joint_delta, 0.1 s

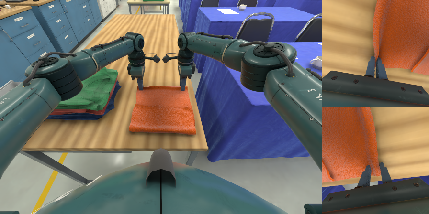R joints 91 3 -112 33 110 -84 -62, 613 -106 815, -8 -2 -100, 100 0 -8, 26. L joints 84 6 -87 38 87 -90 -59, 608 98 815, -7 -2 -100, -100 1 7, 6. Torso joints 297. Base. Head 0 48. Camera 107 0 1224, 67 0 -74, 0 -100 0

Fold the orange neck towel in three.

R499506500511500501505494 L498498499496500500498502 B500500500
